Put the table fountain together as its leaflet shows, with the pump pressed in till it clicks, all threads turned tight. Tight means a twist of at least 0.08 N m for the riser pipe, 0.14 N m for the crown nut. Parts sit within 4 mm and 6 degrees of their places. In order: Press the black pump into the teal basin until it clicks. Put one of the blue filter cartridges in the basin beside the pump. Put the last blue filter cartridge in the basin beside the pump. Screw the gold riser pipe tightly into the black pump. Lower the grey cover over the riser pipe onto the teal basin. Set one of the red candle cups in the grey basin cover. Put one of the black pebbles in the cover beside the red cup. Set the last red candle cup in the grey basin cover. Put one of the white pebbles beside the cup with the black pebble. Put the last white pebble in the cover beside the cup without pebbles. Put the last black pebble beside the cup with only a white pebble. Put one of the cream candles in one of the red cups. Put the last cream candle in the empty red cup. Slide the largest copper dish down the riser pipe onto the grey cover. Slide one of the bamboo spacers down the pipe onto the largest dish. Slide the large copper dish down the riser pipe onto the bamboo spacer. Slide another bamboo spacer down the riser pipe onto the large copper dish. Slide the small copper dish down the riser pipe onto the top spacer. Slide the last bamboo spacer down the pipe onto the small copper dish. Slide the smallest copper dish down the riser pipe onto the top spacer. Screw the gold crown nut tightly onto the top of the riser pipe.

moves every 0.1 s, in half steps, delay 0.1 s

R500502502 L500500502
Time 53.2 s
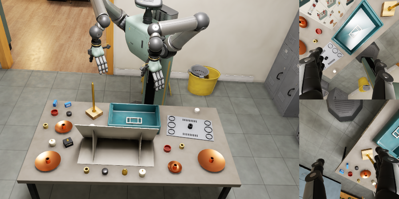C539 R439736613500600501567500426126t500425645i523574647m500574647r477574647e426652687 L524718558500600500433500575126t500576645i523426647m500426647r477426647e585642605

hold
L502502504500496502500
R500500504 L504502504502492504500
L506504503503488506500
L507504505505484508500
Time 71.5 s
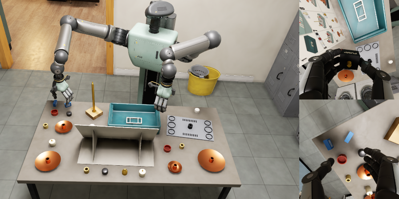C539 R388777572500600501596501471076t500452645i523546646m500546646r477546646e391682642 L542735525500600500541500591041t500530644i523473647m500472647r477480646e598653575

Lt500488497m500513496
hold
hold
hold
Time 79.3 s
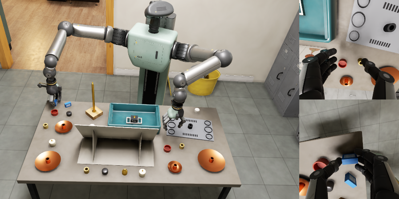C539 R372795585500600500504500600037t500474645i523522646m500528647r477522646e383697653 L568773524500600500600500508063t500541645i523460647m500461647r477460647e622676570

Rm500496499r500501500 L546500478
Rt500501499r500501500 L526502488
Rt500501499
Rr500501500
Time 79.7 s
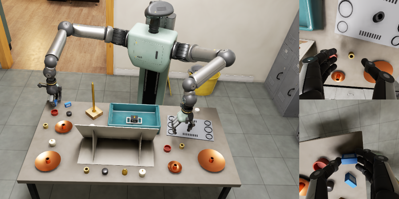C539 R372795585500600500504500600037t500472645i523524647m500527647r477524646e383697653 L576773520500600500600500508063t500541645i523460647m500461647r477460647e624677571

hold
Rt500503499m500496499r500499500
Rt500505499i500499500m500495499
Rt500506499i500498500m500494499r500498500
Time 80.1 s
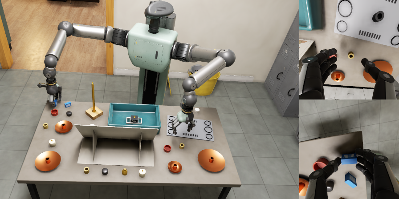C539 R372795585500600500504500600037t500472645i523524647m500527647r477524646e383697653 L576773520501600500600499508063t500541645i523460647m500461647r477460647e624676571

Ri500498499 L499502502
Rm500495499
Rt500503500m500495499
Rt500502500i500501500m500496499r500501500
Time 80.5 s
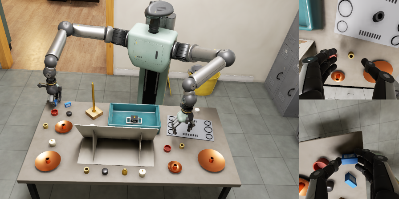C539 R372795585500600500504500600036t500473645i523522646m500527647r477522646e383697653 L576773520501600500600499508063t500541645i523460647m500461647r477460647e624676571

Rt500501500i500502501
Ri500509502r500508501
Rt500502499
Ri500508500r500508500
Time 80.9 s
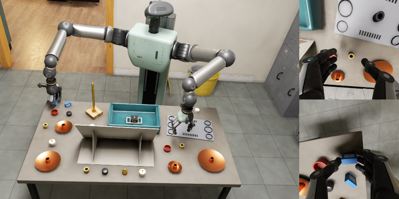C539 R372795585500600500504500600037t500472645i523527647m500527647r477526647e383697653 L576773520501600500600499508063t500541645i523460647m500461647r477460647e624676571

Ri500506500r500507500
Ri500506500r500507500
Ri500507500r500507500
Ri500507500r500507500
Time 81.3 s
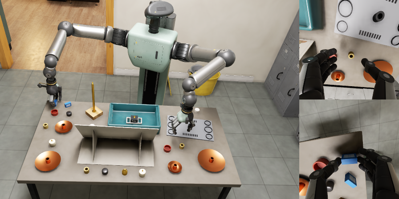C539 R372795585500600500504500600037t500472645i523534647m500527647r477535647e383697653 L576773520501600500600499508063t500541645i523460647m500461647r477460647e624676571

hold
hold
hold
hold
hold
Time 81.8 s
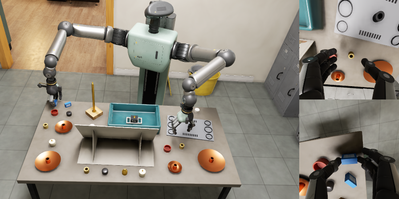C539 R372795585500600500504500600037t500472645i523540647m500527647r477540647e383697653 L576773520501600500600499508063t500541645i523460647m500461647r477460647e624676571

hold
R499502502
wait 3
R502482501
R502464501
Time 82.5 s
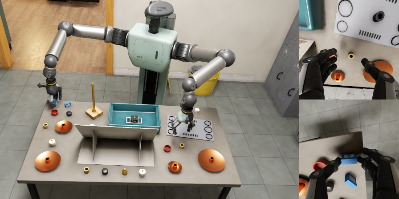C539 R372795585500600500504500600037t500472645i523540647m500527647r477540647e383697653 L576773520501600500600499508063t500541645i523460647m500461647r477460647e624676571

R508448493 L501500503
R518444482
R542452449500498500500
R565468420
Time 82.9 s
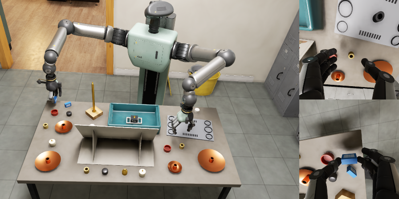C539 R375784581500600500504500600037t500472645i523540647m500527647r477540647e385692650 L576773520501600500600499508063t500541645i523460647m500461647r477460647e624676571

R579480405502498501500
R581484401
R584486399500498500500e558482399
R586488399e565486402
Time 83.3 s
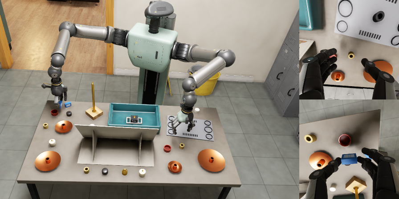C539 R391779560500600501502499600037t500472645i523540647m500527647r477540647e395688628 L576773520501600500600499508063t500541645i523460647m500461647r477460647e624676571

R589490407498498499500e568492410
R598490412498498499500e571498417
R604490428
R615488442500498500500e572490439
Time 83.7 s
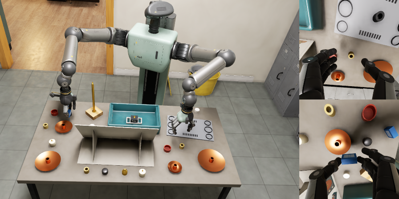C539 R414776539500600501501499600033t500473645i523540647m500525646r477540647e410687610 L576773520501600500600499508063t500541645i523460647m500461647r477460647e624676571

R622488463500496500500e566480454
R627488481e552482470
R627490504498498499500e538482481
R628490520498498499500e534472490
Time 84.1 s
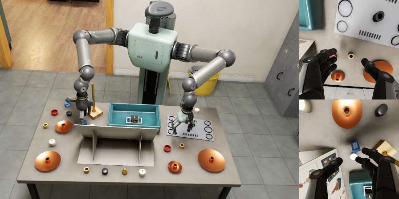C539 R438774533500600501499499600032t500474644i523540647m500524646r477540647e422683603 L576773520501600500600499508063t500541645i523460647m500461647r477460647e624676571

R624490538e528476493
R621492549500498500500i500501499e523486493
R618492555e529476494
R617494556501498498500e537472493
